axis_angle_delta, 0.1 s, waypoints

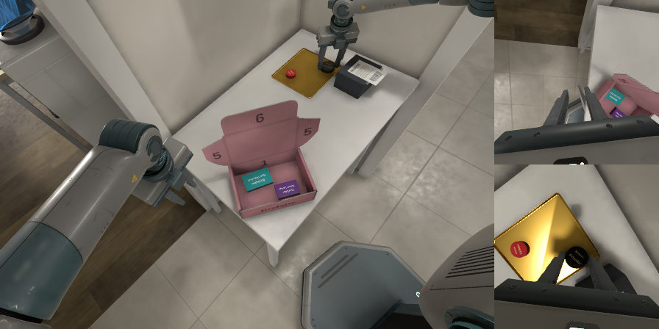R 780 -375 835, 12 -7 -99, -53 -85 0, 57. L 579 340 982, 9 -4 -99, 40 -91 8, 40. Base. Camera 267 304 1539, 44 -21 -88, -58 -81 -10

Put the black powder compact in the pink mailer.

right position: -7.5 3.1 6.5; gripper: 5.4
left position: -0.1 0.0 0.0; rotation: -0.13 -0.28 0.95 0.3
base: -0.1 0.1 -0.1
